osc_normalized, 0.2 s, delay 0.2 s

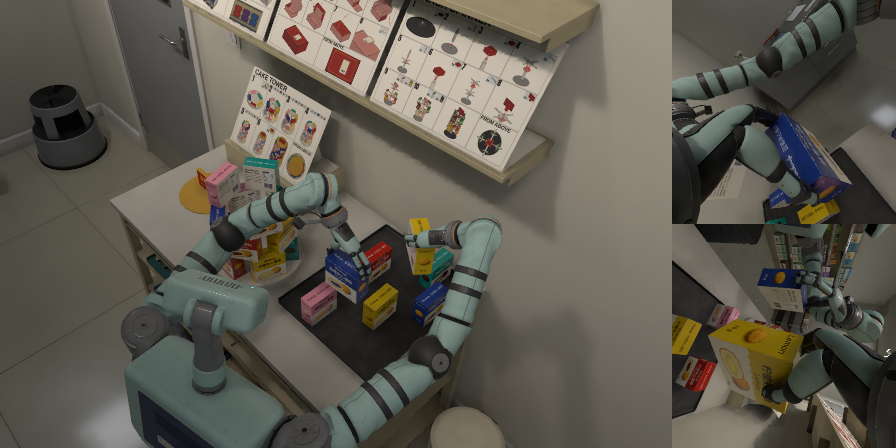R 635 -172 421, 57 48 -67, -65 76 0, 41, tips 13 12 104, 17 66 106, 4 66 106. L 474 -60 398, 1 0 -100, 13 99 0, 81, tips 13 17 100, 18 -94 101, 4 -93 103. Base. Camera -303 -555 1417, 60 41 -69, 57 -82 1

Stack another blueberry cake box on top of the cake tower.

[0.000, 0.000, 0.000, 0.000, 0.000, 0.000, 0.37, 0.000, 0.000, 0.000, 0.000, 0.000, 0.000, 0.000, 0.000, 0.000, -0.013, -0.003, 0.058, 0.004, -0.002, -0.021, -1.00, 0.000, 0.006, 0.000, 0.000, 0.000, 0.000, 0.000, 0.000, 0.000, 0.000, 0.000, 0.000]
